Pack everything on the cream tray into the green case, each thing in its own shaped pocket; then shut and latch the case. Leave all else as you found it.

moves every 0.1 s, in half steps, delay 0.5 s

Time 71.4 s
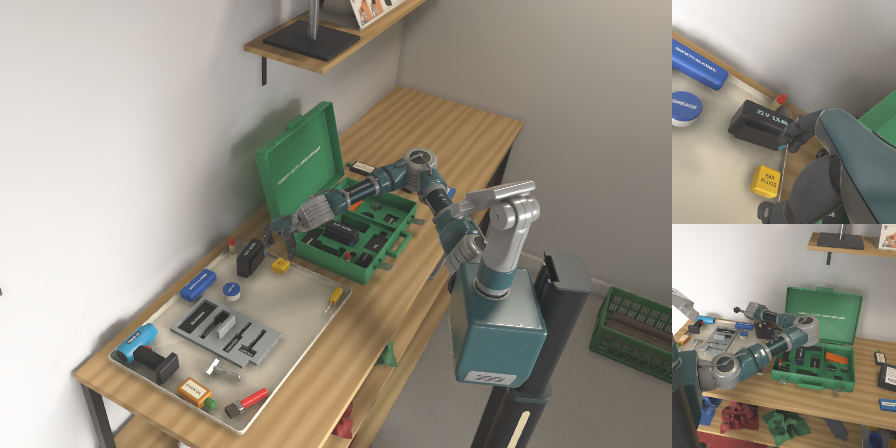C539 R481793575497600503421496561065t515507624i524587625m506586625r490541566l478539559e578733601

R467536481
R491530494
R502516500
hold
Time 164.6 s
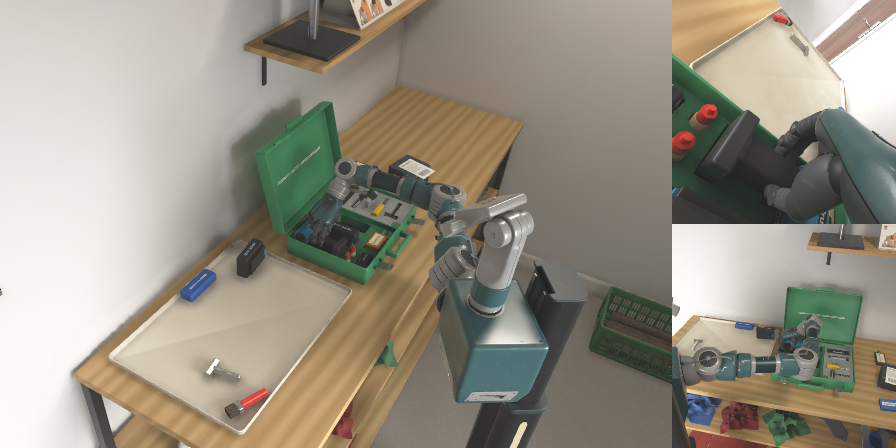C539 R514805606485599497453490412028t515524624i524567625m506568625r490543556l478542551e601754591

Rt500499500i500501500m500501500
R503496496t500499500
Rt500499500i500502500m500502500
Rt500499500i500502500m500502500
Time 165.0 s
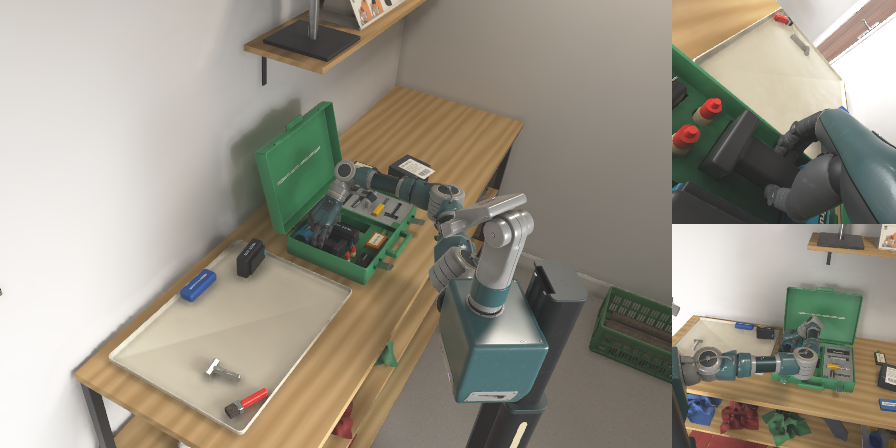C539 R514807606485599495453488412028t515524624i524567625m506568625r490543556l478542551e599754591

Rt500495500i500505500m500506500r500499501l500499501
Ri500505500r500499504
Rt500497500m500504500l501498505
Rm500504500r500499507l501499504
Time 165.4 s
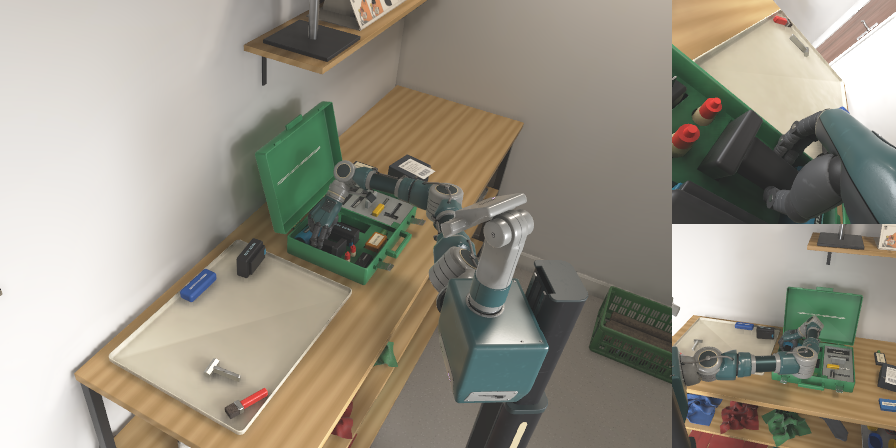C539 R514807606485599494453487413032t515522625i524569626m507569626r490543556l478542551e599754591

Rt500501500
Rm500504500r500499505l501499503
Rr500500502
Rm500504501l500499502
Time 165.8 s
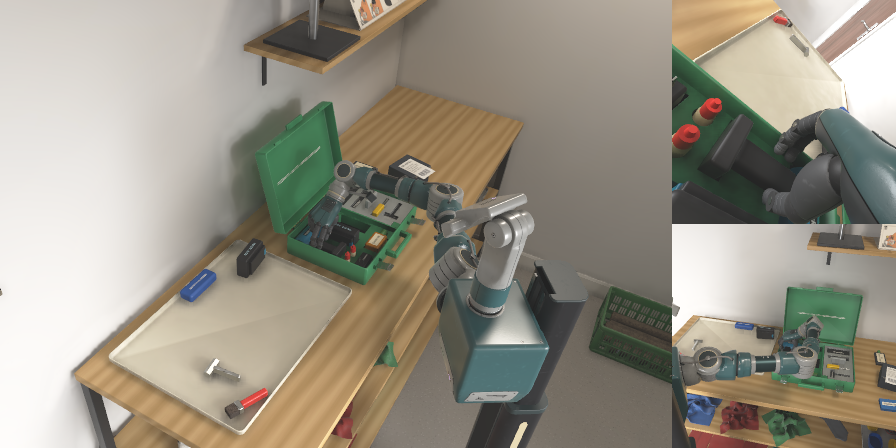C539 R514807606485599494453487413039t515518625i524573625m506573625r490542558l478541552e599754591

Rr500500501l500500502
hold
R500494498m500504501
R500486498
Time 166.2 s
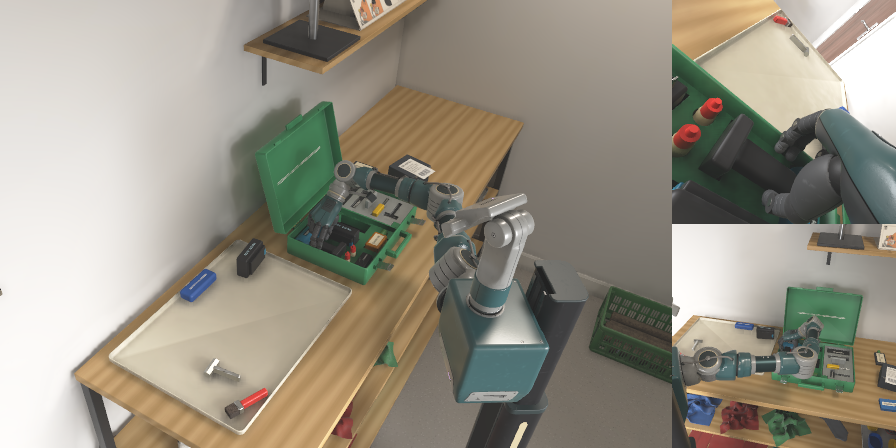C539 R514807606485599494453487413041t515518625i524575625m506574625r490540565l479539557e599754591

R502468498
R503452495500498500500m500499500
R495442473500494500500m500498500
R487444446500488498500t500503500i500497500m500497500
R475460413501480496500t500504500i500496500m500494500e481494502
R468480387501474496500i500498499m500498499e475490503
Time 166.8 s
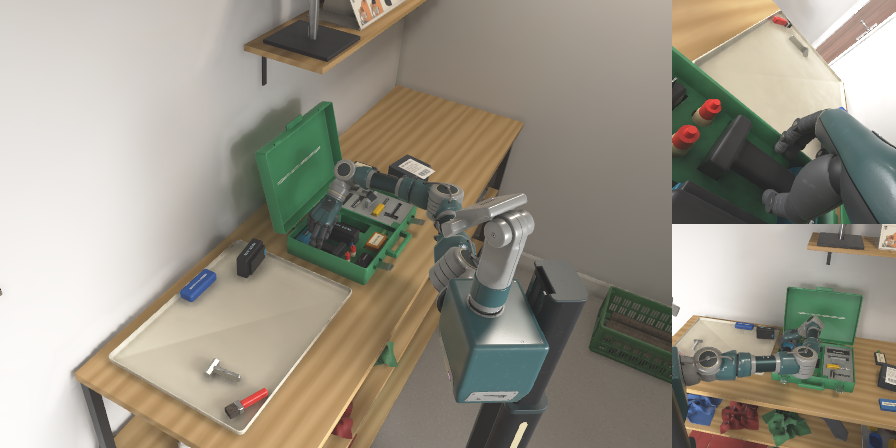C539 R514806606485599494453487413042t515519625i524575625m506577626r490540566l479539559e599754591

R463496374503470496500t501513498i499494499m500493498r500500498l500501499e467484503
R463502372503470496500t500503499i500498500m500498499r500500499l500501500e456476503
R461502370503470496500t500509498i500495500m500494499r500500498l500500499e444470503
R461502370500470498500t499494501i501502501m500501501r500500501l500500501
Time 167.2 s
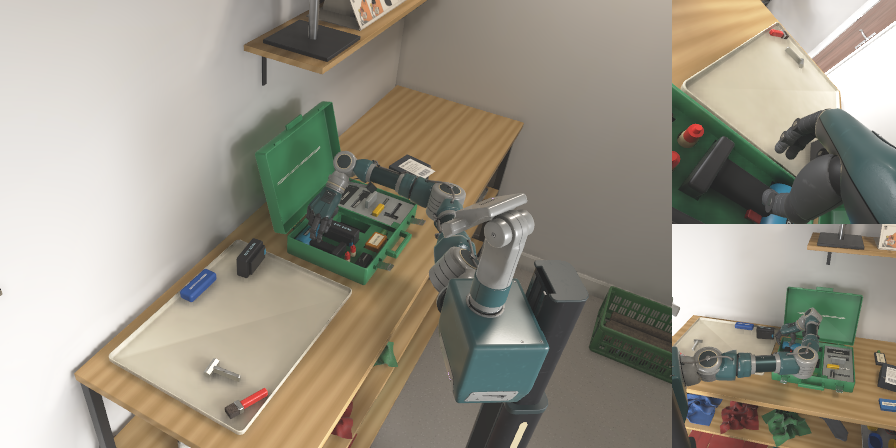C539 R513796601485599494457488411041t515519625i524574625m506576626r490540566l479539559e599753591

R461504370500468498500
R461504370502468498500
R463506370502470498500
R463506370502470498500
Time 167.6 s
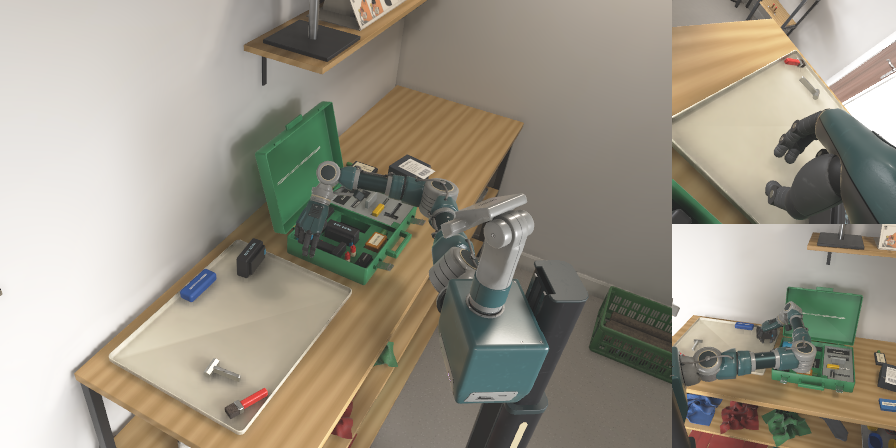C539 R505794577490599493475491404025t516529623i523568625m506570624r490540565l479539559e593750591

R463506370502470498500
R461510370502470498500
R463512372502470498500e389474443
R463512372504470499500e390474430
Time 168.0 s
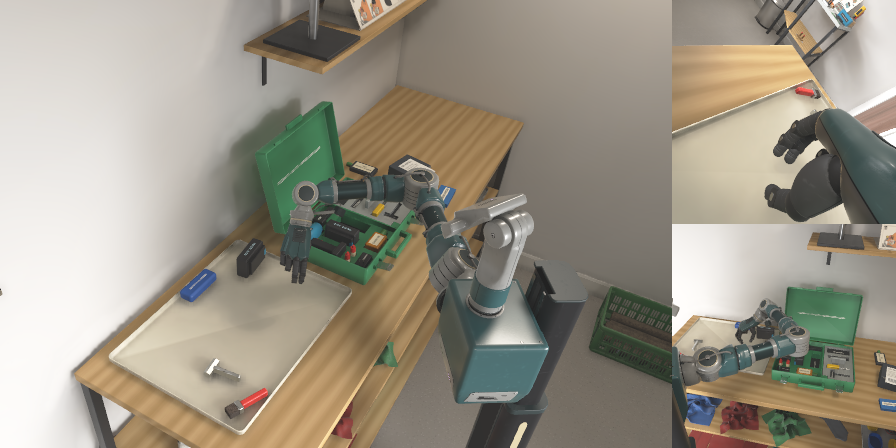C539 R497795551494600493497493400032t515524624i524570626m506570625r490540566l478539560e577742591

R465512370504472501500e394482421
R465514370502472500500e394496409
R465516372502470500500e402502400
R463516372504470501500e408506389
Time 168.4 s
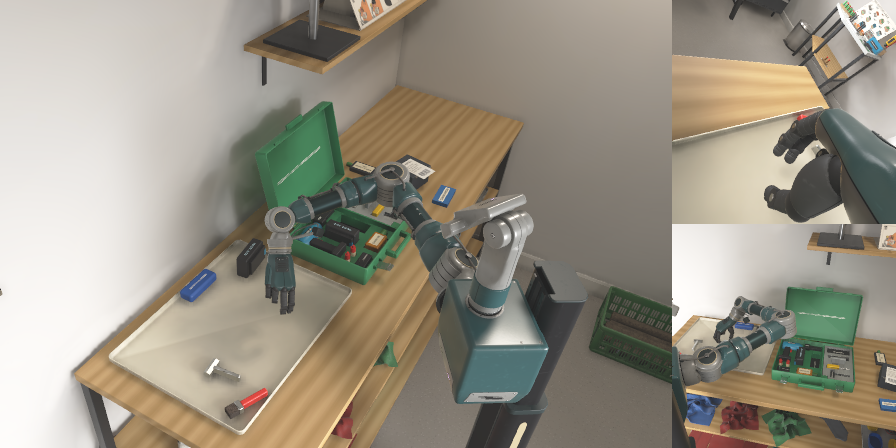C539 R490797524497600494519495402032t515523624i524570626m506570625r490540566l478539560e555735583

R466516379504472501500e419512385
R470516388504474501500e435516389
R480512418502480500500e458516416
R488508449502488500500
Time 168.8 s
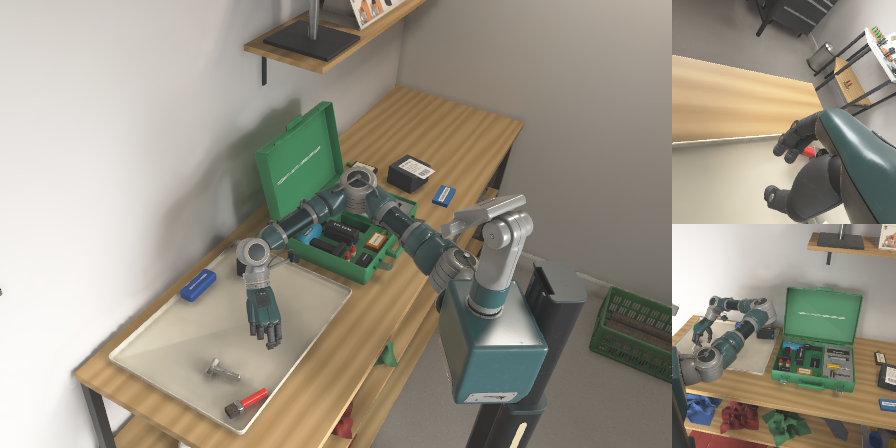C539 R482800498499600497539497408032t515523624i524570626m506570625r490540566l478539560e533731567

R494502478
R500500492500498502500
R502498498
hold
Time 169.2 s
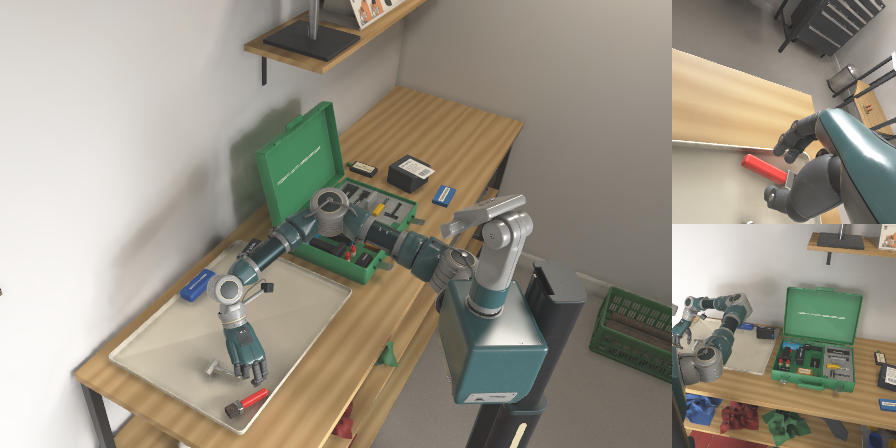C539 R474804473500600499557499418032t515523624i524570626m506570625r490540566l478539560e515733543

R502500498
R502508500
R502520500
R500536502
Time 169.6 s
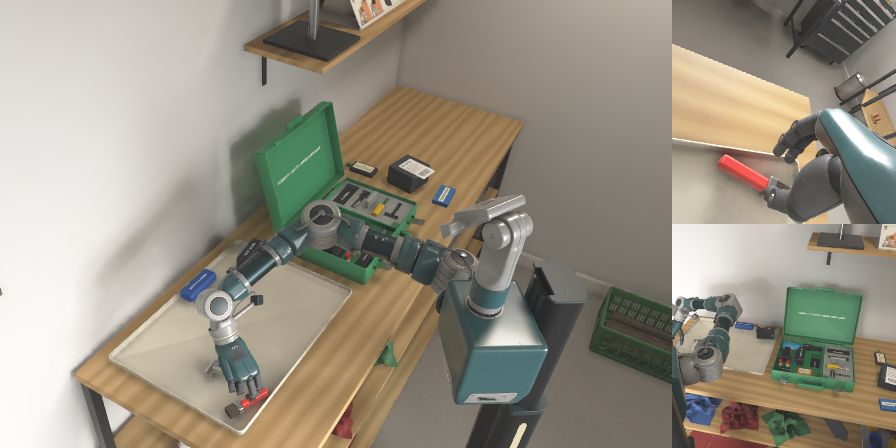C539 R472805466500600500561500421032t515523624i524570626m506570625r490540566l478539560e512735536

R500548502
R500550500e494526489
R502544500t500504500i500496500m500497500
R502528498t500506500i500494500m500495500
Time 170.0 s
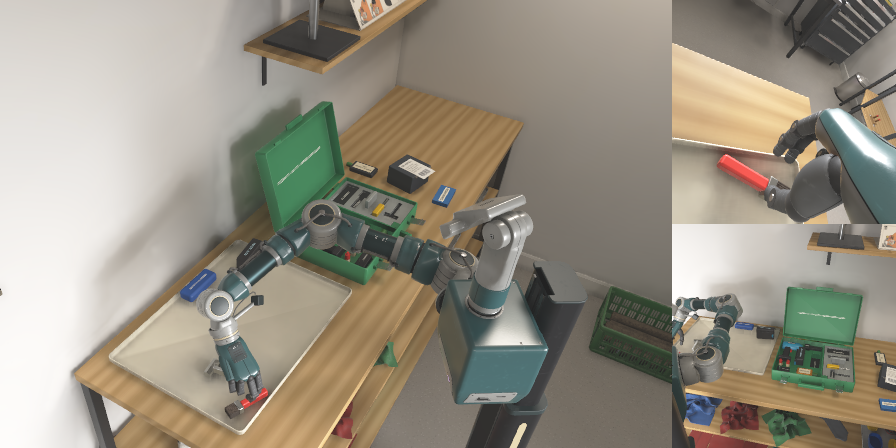C539 R472805466500600500562500421032t515523624i524570626m506570625r490540566l478539560e512735536

R502516498i500493500m500495500
R502506498t500505500i500493500m500495500
Rt500504500i500493500m500495500
R502500498500502500500t500504500i500493499m500495500
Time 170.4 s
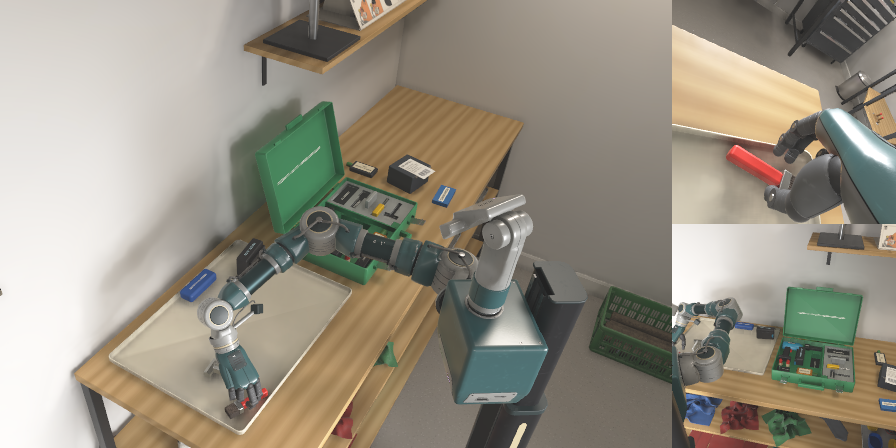C539 R472814467500600500562500421032t515523624i524570626m506570625r490540566l478539560e511740535

Rt500504500i500493499m500495500
Rt500500499i499498500m500495500
Rm500495500
Rt501507499i499496499m500498499
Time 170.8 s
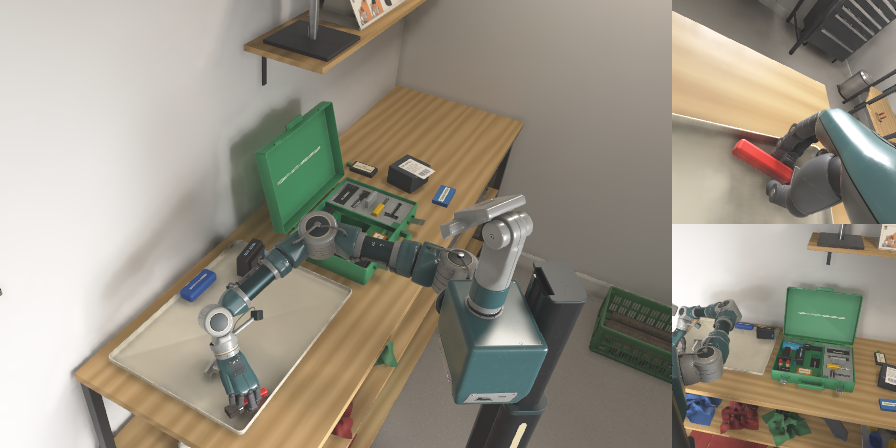C539 R472819467500600500562500421020t515529624i524563626m506565625r490540566l478539560e511742534

Rt502516496i499492497m500496497r500500498l501500498
Rt502524493i498489496m499493496r500500497
Rt502524491i497488495m499491495l501500497
Rr500500497
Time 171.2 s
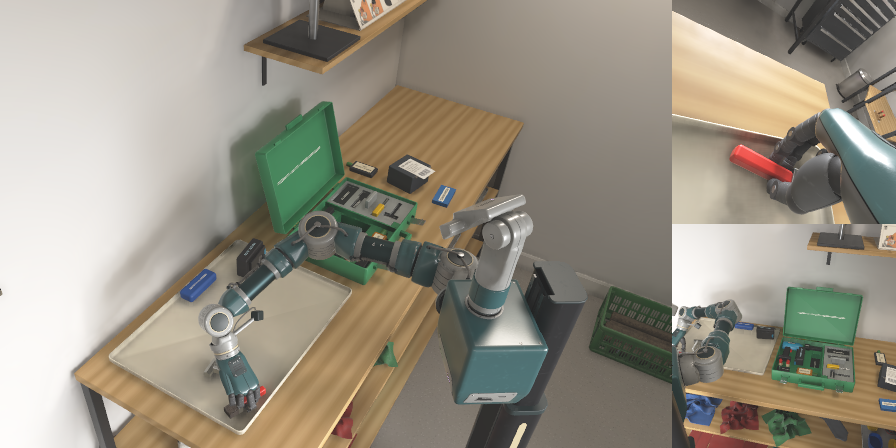C539 R472819467500600500561500421013t515530625i525558626m506560626r490540566l478539560e511742535

R504500501t503522492r500500497l501500498
Rr500500497l500500498
hold
Rr500500497l500500498
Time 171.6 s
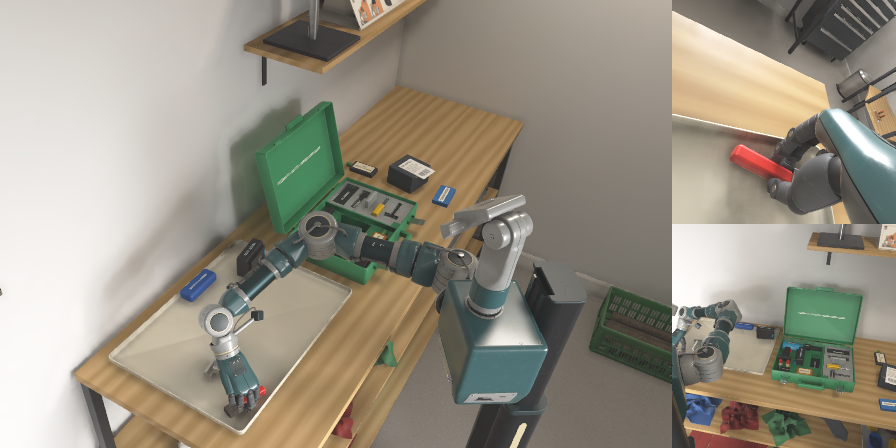C539 R472819467500600500561500421011t515532624i524557626m506559625r490540564l479539558e511742535

hold
R502494498r500501497l500501498
R502488498
R504468503
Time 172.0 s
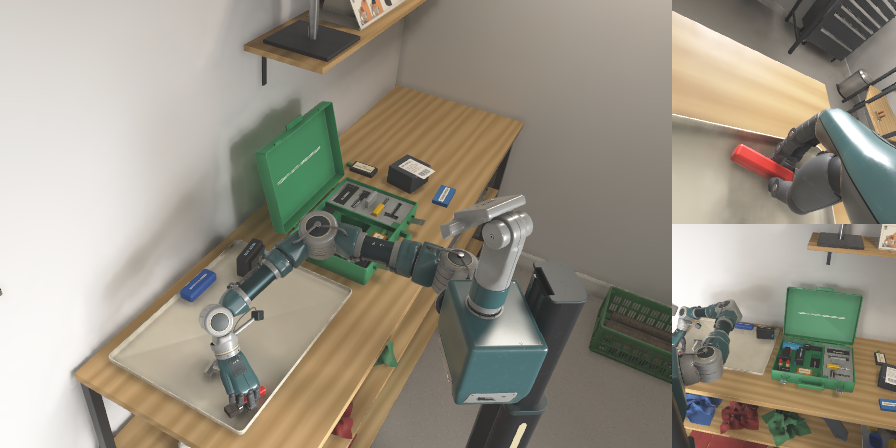C539 R472819467500600500561500421010t514532624i523557626m506559625r490540561l479540555e511742535

R508444512500506500500r500501499l500501499e508466520
R515434538502516502500
R528444571502528502500
R538462602502540500500r499501499l500501499e569464614
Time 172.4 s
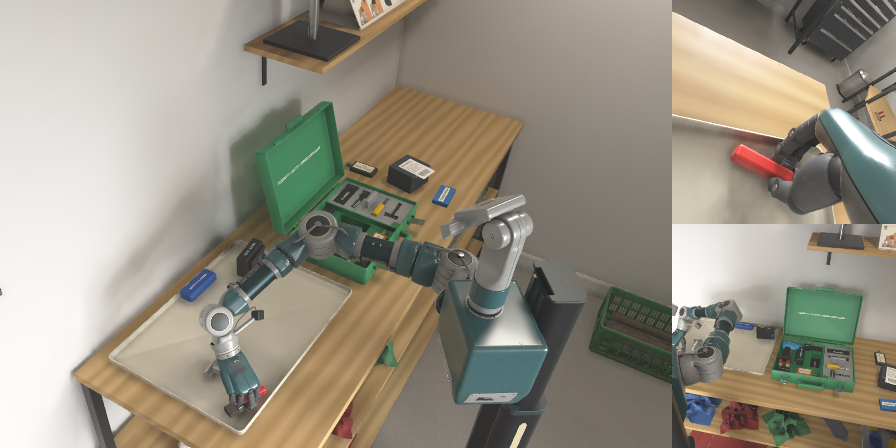C539 R472818467500600500561500421010t514532624i523557626m506559625r490541558l479540553e511742535

R545474617502548500500
R548480624502552500500
R550484625502552500500
R550484627502550498500
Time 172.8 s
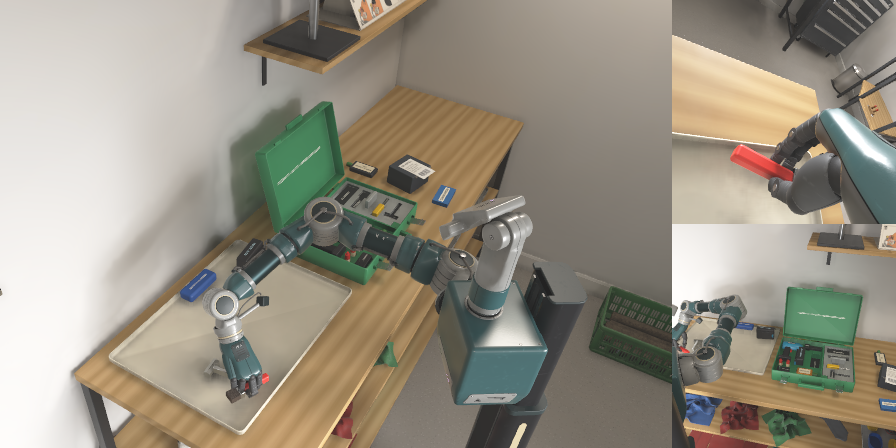C539 R474808473499600501555501417010t514532624i523557626m506559625r490542557l478541552e514736541

R550484627504550499500
R548484626504552499500
R548484626504552499500
R548482626504552499500
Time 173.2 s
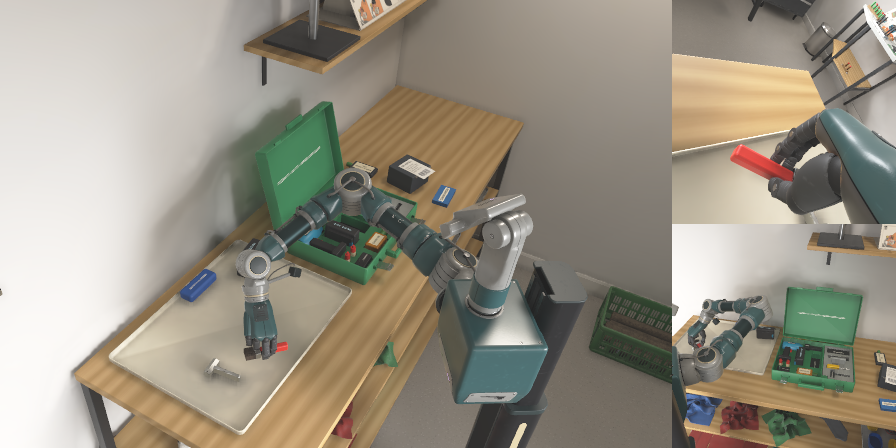C539 R483803497499600502523502403010t514532624i523557626m506559625r490542556l478542551e532730566

R548480626504550499500
R548480626504550499500
R547478628504550499500
R547476628503552496500e597560495
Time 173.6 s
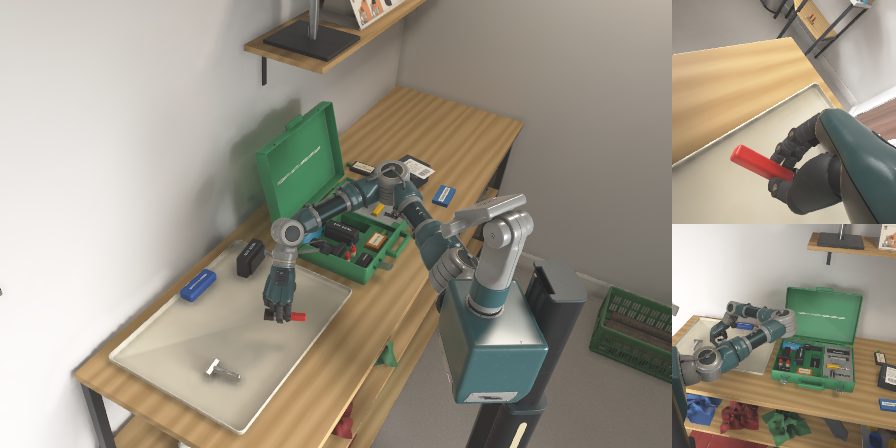C539 R493800524500600504487504401010t514532624i523557626m506559625r490542556l478542551e559735585

R547474628503552496500
R547476628503550496500
R547478628505550497500
R547484628505552497500e546524487
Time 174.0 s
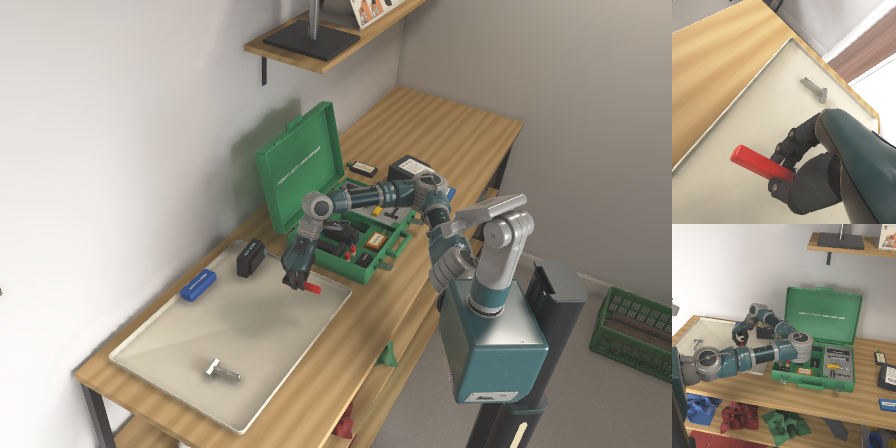C539 R502796550502600505452506412010t514532624i523557626m506559625r490542556l478542551e586746591

R547488630503552496500e535520489
R547494630503552496500e526512491
R547496630503552495500e517502495
R547496630503552496500e511498498
